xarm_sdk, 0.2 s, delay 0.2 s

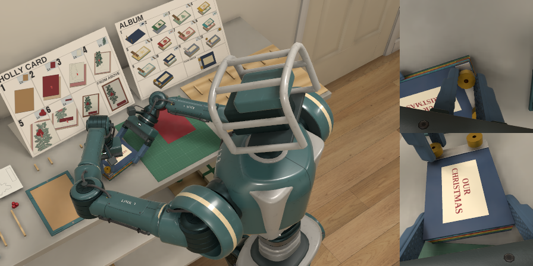R 565 -19 837, 7 81 -59, 100 -9 0, 95. L 544 86 868, 0 0 -100, 60 80 0, 21. Base. Camera -358 760 2287, 40 -52 -75, -78 -62 1
right.set_servo_cartesian([565.4, -19.2, 836.8, 179.8, -53.9, 85.3])
right.set_gripper_position(732)
left.set_servo_cartesian([543.7, 85.9, 867.6, -180.0, 0.0, 142.9])
left.set_gripper_position(166)
base.move(0.0, 0.0, 0.0)

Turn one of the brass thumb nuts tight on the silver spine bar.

right.set_servo_cartesian([565.2, -18.7, 836.8, 179.7, -53.6, 85.6])
right.set_gripper_position(653)
left.set_servo_cartesian([543.7, 85.9, 868.6, -180.0, 0.1, 142.9])
left.set_gripper_position(282)
